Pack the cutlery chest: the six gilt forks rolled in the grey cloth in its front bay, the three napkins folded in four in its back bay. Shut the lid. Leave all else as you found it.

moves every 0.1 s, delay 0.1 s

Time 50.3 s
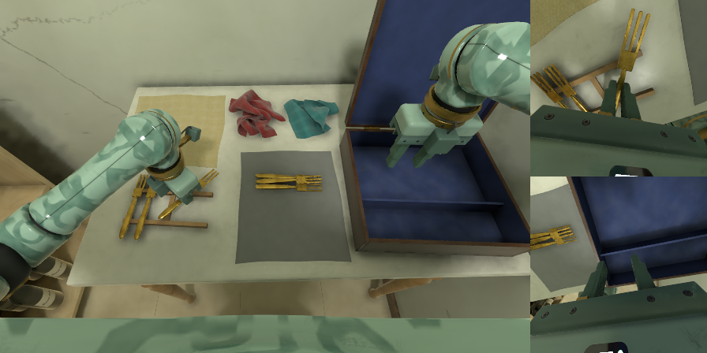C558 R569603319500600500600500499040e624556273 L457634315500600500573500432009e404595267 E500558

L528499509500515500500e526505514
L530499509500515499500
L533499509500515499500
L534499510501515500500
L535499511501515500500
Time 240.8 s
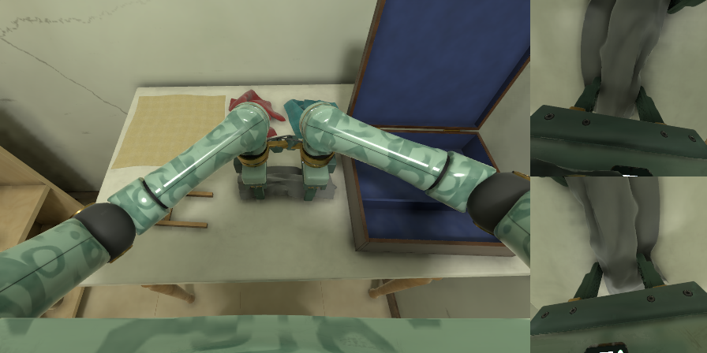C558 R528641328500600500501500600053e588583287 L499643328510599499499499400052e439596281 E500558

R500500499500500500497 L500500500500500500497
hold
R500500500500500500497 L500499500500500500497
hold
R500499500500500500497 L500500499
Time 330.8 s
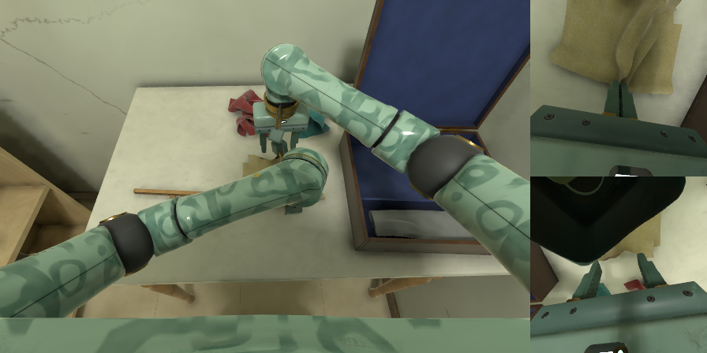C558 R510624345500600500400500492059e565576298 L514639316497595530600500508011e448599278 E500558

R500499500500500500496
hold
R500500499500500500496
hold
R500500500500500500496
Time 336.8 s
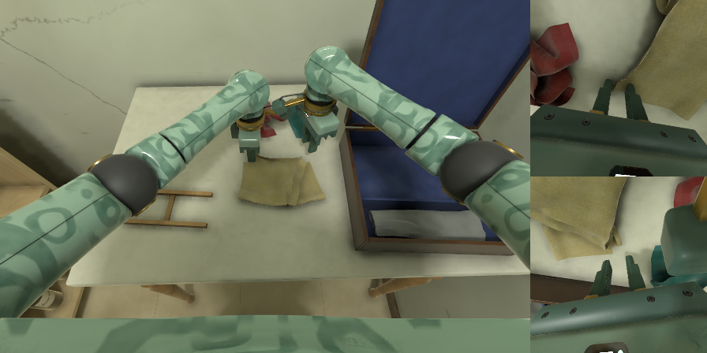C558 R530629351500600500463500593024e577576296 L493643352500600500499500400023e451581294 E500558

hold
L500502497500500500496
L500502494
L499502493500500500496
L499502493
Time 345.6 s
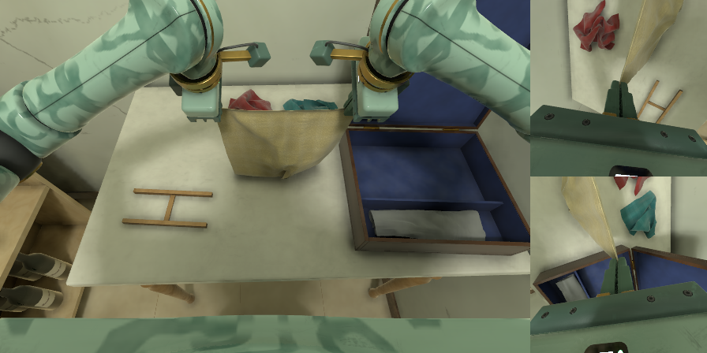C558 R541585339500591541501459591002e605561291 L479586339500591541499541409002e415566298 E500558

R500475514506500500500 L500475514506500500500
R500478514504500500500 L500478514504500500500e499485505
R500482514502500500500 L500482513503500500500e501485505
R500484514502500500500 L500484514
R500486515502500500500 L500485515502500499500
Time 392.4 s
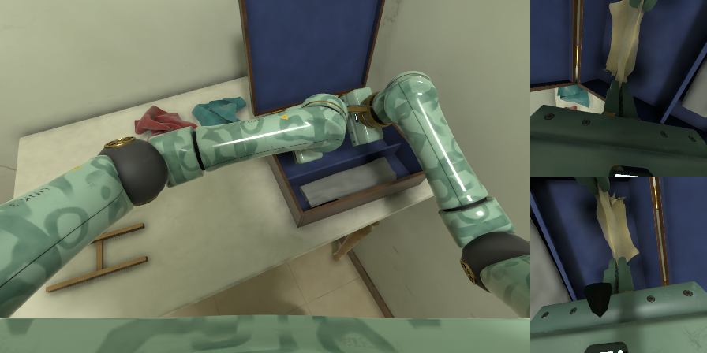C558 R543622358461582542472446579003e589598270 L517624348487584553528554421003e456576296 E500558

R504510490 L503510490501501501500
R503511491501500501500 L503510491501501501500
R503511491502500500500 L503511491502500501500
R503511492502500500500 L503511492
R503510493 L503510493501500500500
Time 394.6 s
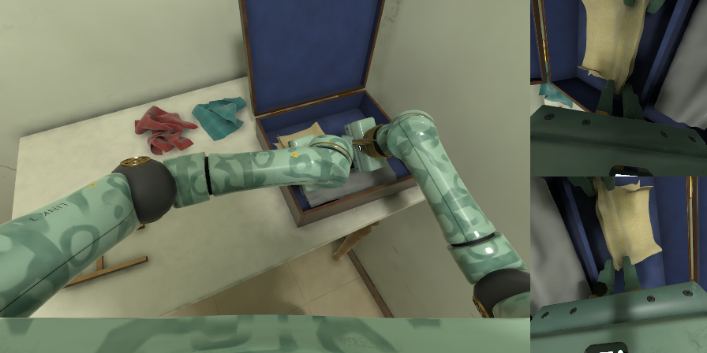C558 R546633350460580544473444578016e592603258 L520635340486583555528556422016e458581292 E500558

R500499499 L500499499
hold
R501498499 L500498499
R503492496 L501492495
R506487493 L502486491
R508484491 L503484489
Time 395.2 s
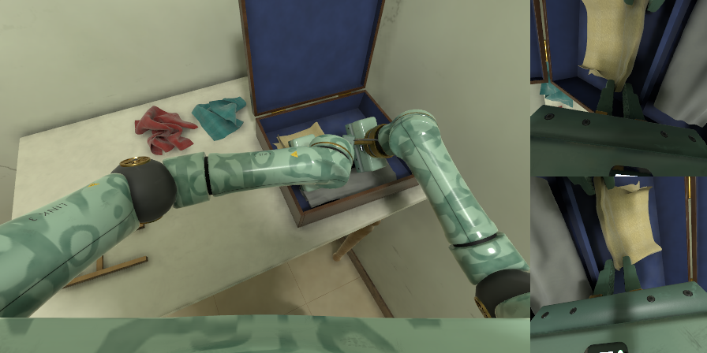C558 R547632349460580544473444578016e593603257 L520633339486583555527556422016e458582292 E500558

R507483491 L502483490
R506477495 L501478493
R504471498e508493508 L500472495
R503468499e507491510 L500468497
R503471499e508490511 L500470497
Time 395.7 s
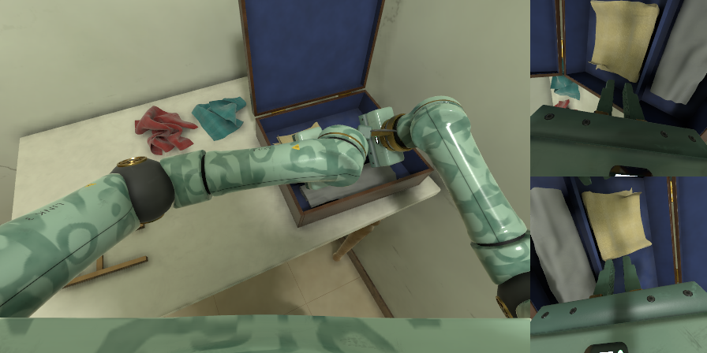C558 R550620346460580544473443578016e599600258 L521622335486583555527556422016e457581292 E500558

R502481499e506493507 L501481498
L500493500
hold
R500500500
B500500501
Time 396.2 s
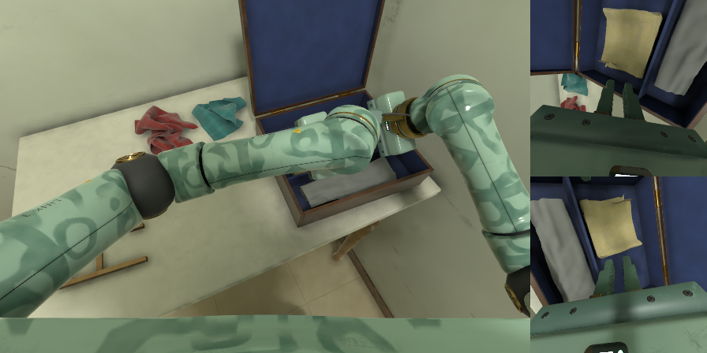C558 R551612345460580544473444578016e601597260 L521614334486583555527556422016e458580293 E500558

B500500509
B500500524
B500500540
B500500553
B500500563
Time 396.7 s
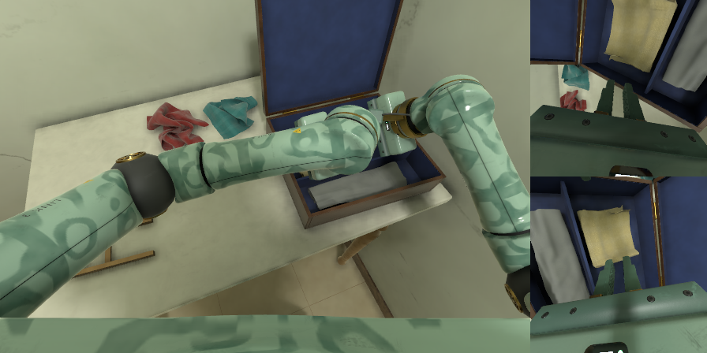C558 R551612345460580544473443578016e601597260 L521614334486583555527556422016e458580293 E500558

B500500568
B500500567
B500500562
B500500551
B500500536
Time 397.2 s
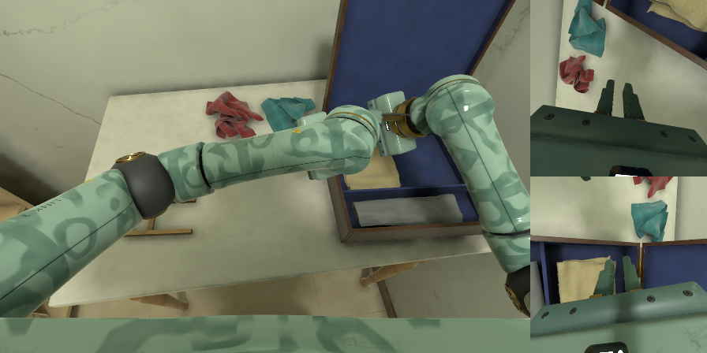C558 R551612345460580544473444578016e601597260 L521614334486583555527556422016e458580293 E500558

B500500520
hold
hold
hold
hold
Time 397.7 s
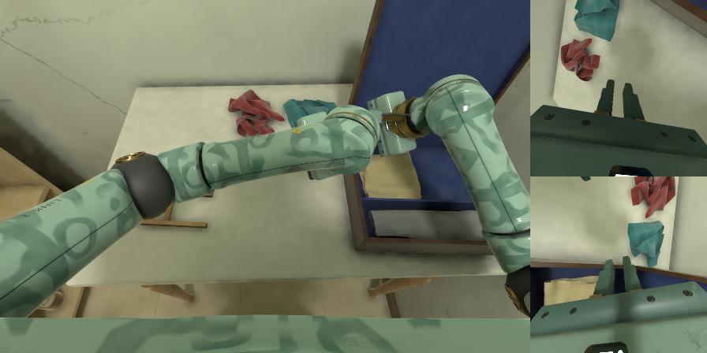C558 R551612345460580544473444578016e601597260 L521614334486583555527556422016e458580293 E500558

hold
R490503501497504497514 L488503506497503500514
R480507503494508495500 L476506512494506500500
R475507505494510494500 L469508516492507500500
R476507505494510494500 L470508515492507500500
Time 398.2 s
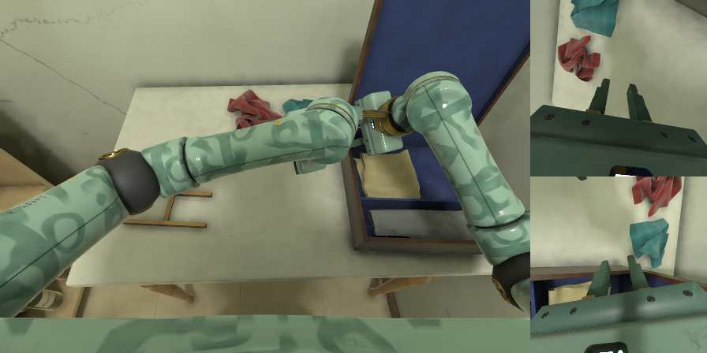C558 R546615346467584542477449583030e598598264 L515616338489586551523552417030e453580295 E500558

R477507504494509494500 L472507514492507500500
R478507504493509494500 L472506514493507499500
R477507504493510494500 L471507515493507499500
R476507503494509494500e468499517 L471507515493507500500
R476507503494509493500e466498516 L471507515492507500500
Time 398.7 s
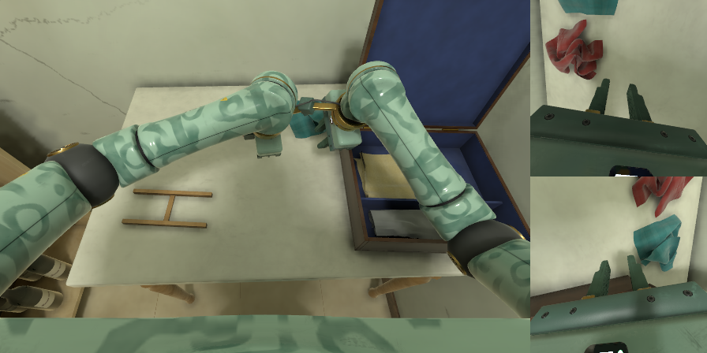C558 R533619349484592536488462592030e584597275 L499620346496592539511539409030e437578296 E500558

R477506503494509494500e466495515 L471507514492507500500
R477506503494510494500e467493515 L471507514493507500500
R478506502494509494500e469492513 L473507513493506500500
R487503501496505496500 L483504508496504500500
R496500500499502499500
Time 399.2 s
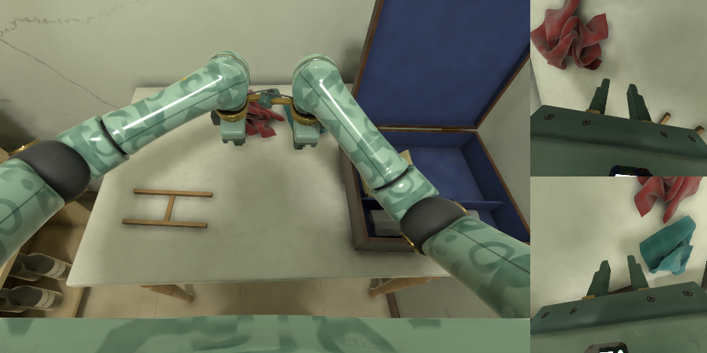C558 R521622351500596526500474596030e566594283 L484624353500597526500526403030e427576296 E500558

hold
hold
R499500503499505503496 L494500501498495498496
R498500506497510505500 L488500503497489496500
R498500507497512506496 L486500504497487494500
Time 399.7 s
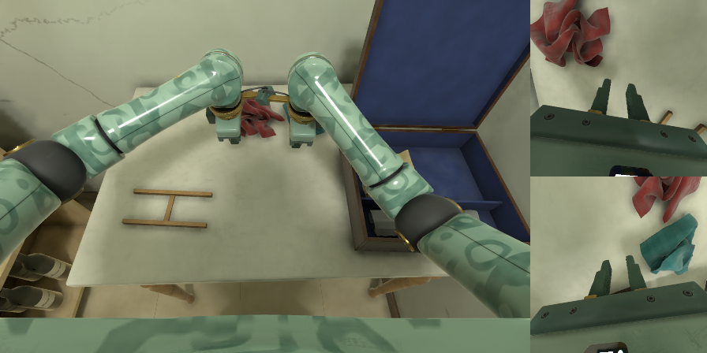C558 R521623352499597525507475597026e564593284 L482624354501597524505524403026e425576296 E500558

R499501506497512506500 L487500504497487494500
R498501506497513506500 L488499504496487494500
R497501507497513506500 L489499504496488495500
R497502508497512506500 L488500504497488495497
R497502508498512506500 L489500503497488495497
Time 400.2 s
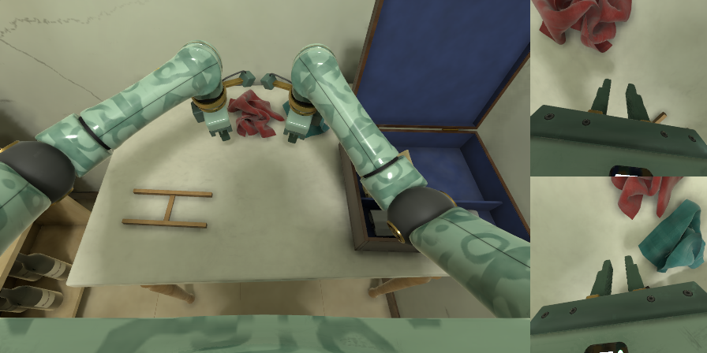C558 R520624355493598519531484594022e561591286 L475624357506598519530516406025e422576295 E500558

R496502507498513506500 L491499503497487494500
R496503507497513507500 L492499503497487494500
R496503508497512506500 L492500503497488495500
R496503508497512506500 L492500503497488495500
R496503508498512506500 L494499502496488494500
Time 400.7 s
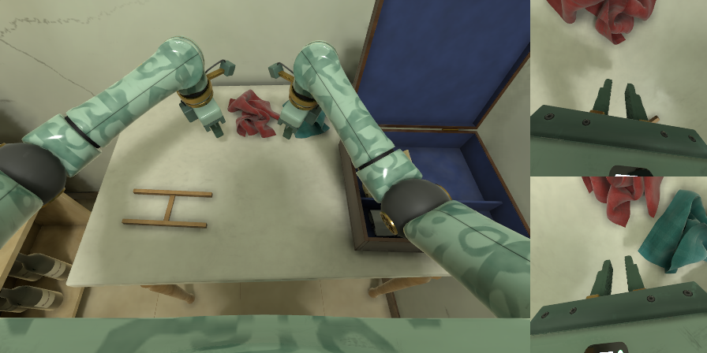C558 R517625360486598516554493584022e558589288 L471624358512598515552507415023e419576294 E500558

R495503508498512506500 L495500502497487494500
R495504509499513504500 L496500503500488496500
R495504510502514503500 L495500503502489497500
R494505510503513502500 L495500503503489498500
R493507509503513501500 L496501503503488498500
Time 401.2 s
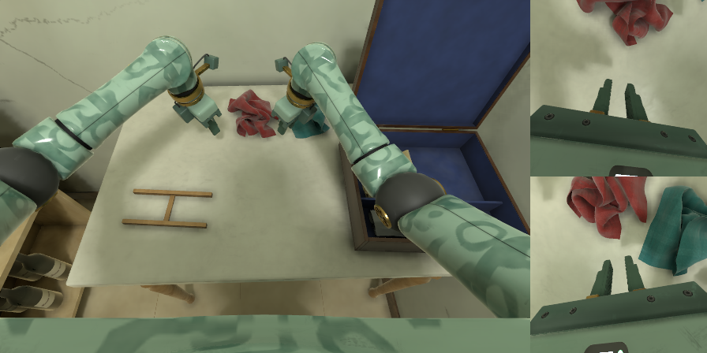C558 R515628365482596519573500568022e555587290 L468624360517597517571500429023e416576293 E500558

R492508510503513501500 L497502504503488498500
R490509510503513502500 L496502503503489497500
R490509511503513502500 L496502503503489497500
R490510511502513502500 L497502503503489498500
R489510511502513502500 L499503502503489498500
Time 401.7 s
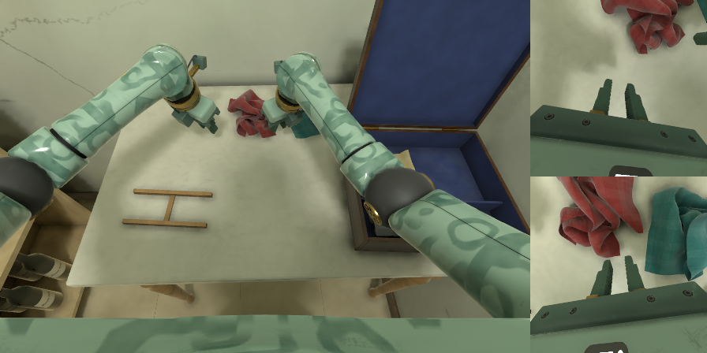C558 R510633371485595528587499549022e551585291 L466626362516595526584500446023e414578290 E500558

R490510510503513501500 L499503502503489498500
R493505506 L499501501502493498500
R498501502501502500500
hold
R501500499
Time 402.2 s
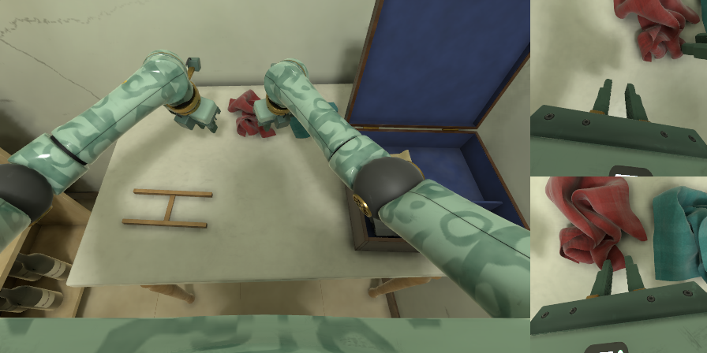C558 R507636375488594532593499536022e546581292 L465627363515594531590499457023e413580289 E500558

R500500499
hold
hold
R500504500
R499509501
R499512501
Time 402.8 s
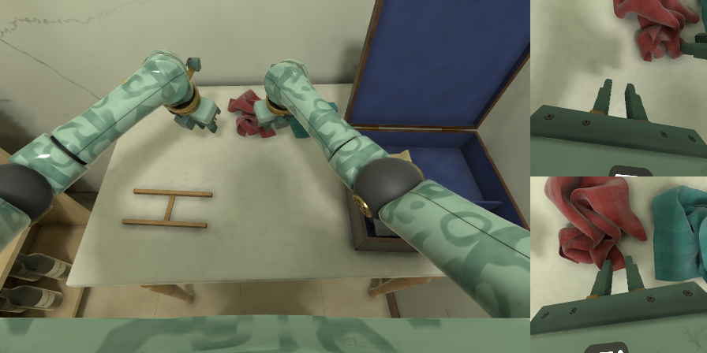C558 R507637375488594532593500536022e546581292 L465627363515594531590500457023e413580289 E500558

R499511501
R500506500
hold
hold
R500502499500501500496
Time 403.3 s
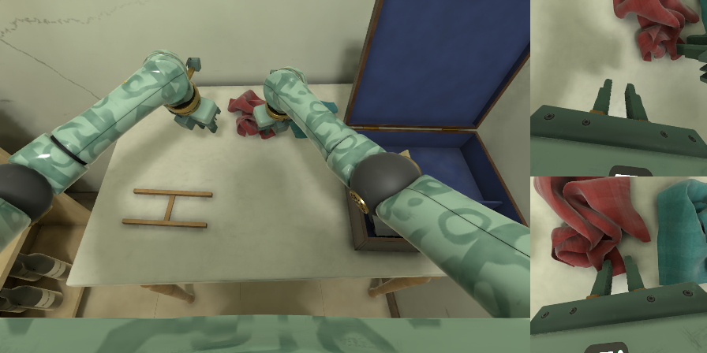C558 R506641376488594532593500536022e544579293 L465627363515594531590500457023e413580289 E500558

hold
R501502499500500500496
hold
R501502500499500500497
hold
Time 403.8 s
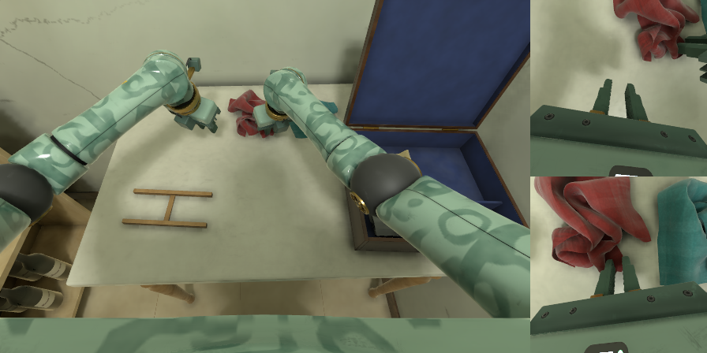C558 R506641375488594533594500535014e544580293 L465627363515594531590500457023e413580289 E500558

R501502499500500500497
hold
R501502498500500500497
hold
hold
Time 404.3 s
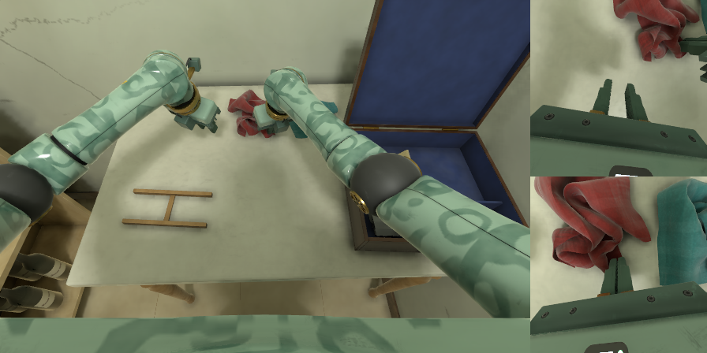C558 R506641375488594532594500535001e544580293 L465627363515594531590500457023e413580289 E500558

hold
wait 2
R503495495
R507488490499501499500
R509484488
R510486486500502500500
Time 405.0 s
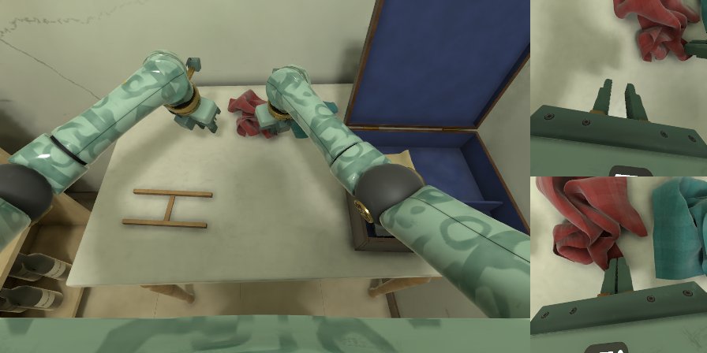C558 R508638373489594532594500534001e547583291 L465627363515594531590499457023e413580289 E500558

R512488485499504500500
R513489484498506500500
R514490482498508500500
R516491480498508499500
R518491480498508499500
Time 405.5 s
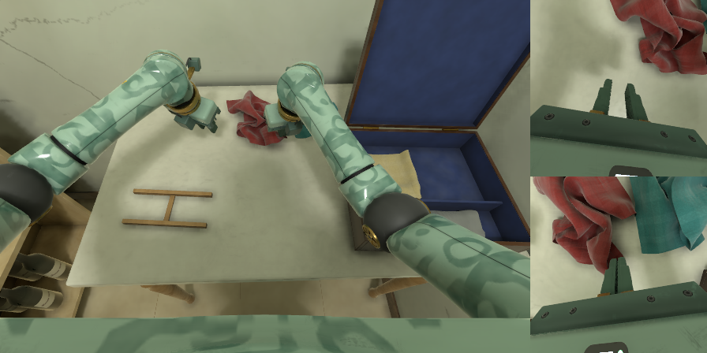C558 R515632364491595531597500525001e551592284 L465627363515594531590499457023e413580289 E500558

R519491479498508500500
R520493477498508500500
R521494475497508499500e503514482
R523494473497508499500
R524495473498508499500
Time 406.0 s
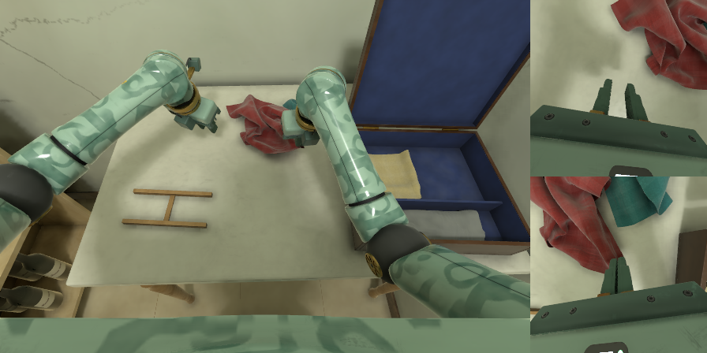C558 R525628352496596529599500511001e553600274 L465627363515594531590499457023e413580289 E500558

R525496471498508499500
R524497472497508499500
R516499482
R506500493499502500500
hold
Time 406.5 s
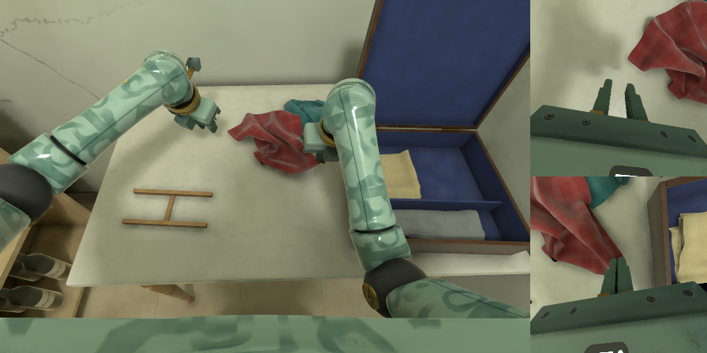C558 R536626340500596526600500500001e552607263 L465626363515594531590500457023e413580289 E500558

hold
hold
hold
Re510500503
Re526499508
R500499500e537496512
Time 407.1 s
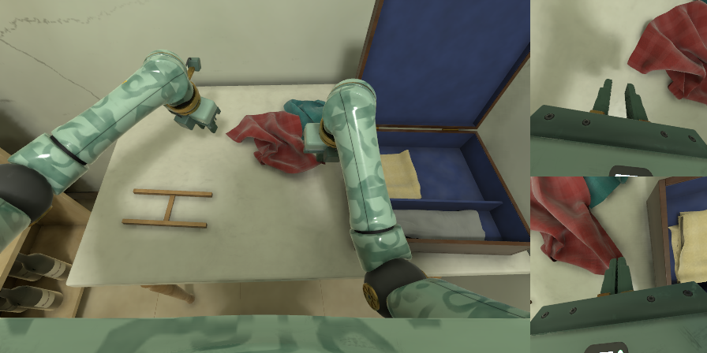C558 R536626340500597526600500499001e553607263 L465626363515594531590500457023e413580289 E500558

Re541492514
Re542488516
Re542485518
Re541480519
R500500499e538476519
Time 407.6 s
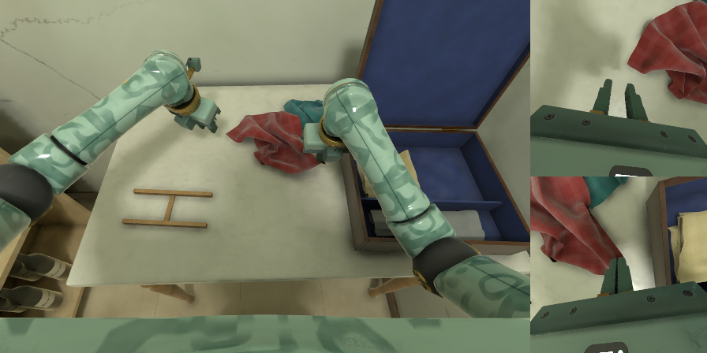C558 R536626340501596526600499499001e574602271 L465627363515594531590500457023e413580289 E500558

R500500499e535473520
Re531471520
Re527468519
R500499497499498500500e519475514 L501498500500504502500
R499498492499495499500e511488505 L502495499500509504500
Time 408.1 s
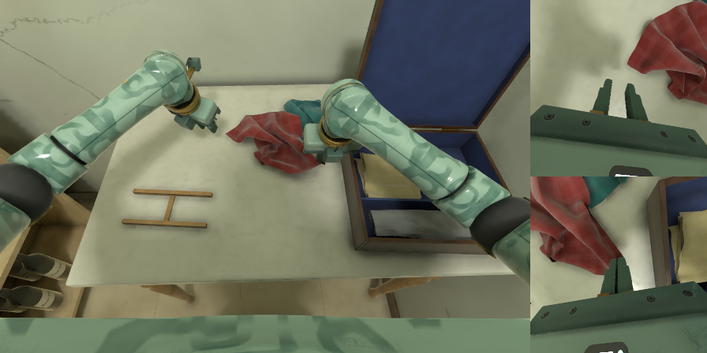C558 R536627340501596526600499499001e591588282 L465627363515594531590500457023e413580289 E500558

R498498488499493499500 L503493499500512506500
R497497488498492499500 L503492499501513506500
R497498488498492499500 L503493498501513506500
R497498488499492498500 L503493499500513506500
R496499488499492498500 L504494499500513506500
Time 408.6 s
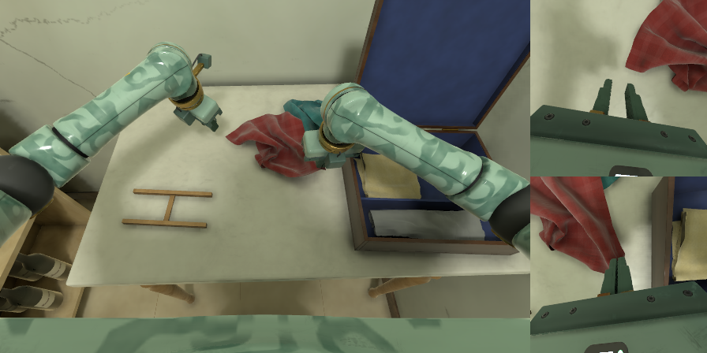C558 R535626335500597524599498511001e595584283 L466624363512595529579508439023e414578291 E500558

R496499489498493499500 L505494499500513506500
R496499488498493499500 L505493499501513507500
R496499488499493498500e502496502 L505494499501513506500
R495499488499492498500e501495503 L504495498500513506500
R494499488498492498500 L504495499500513506500
